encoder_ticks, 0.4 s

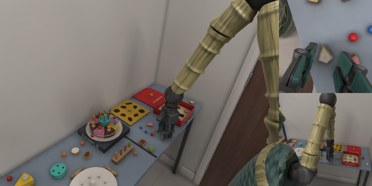R joints 152 8 -3 133 -18 -20 126, 532 -275 45, 0 0 -100, 90 -44 0, 41. Torso joints 510. Base. Camera 224 387 714, 51 -67 -53, -75 -65 10
3783,2141,2012,3564,1849,1824,3483,41,510,0,0,2048

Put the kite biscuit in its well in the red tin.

3770,2139,2012,3564,1851,1837,3483,41,510,0,0,2048
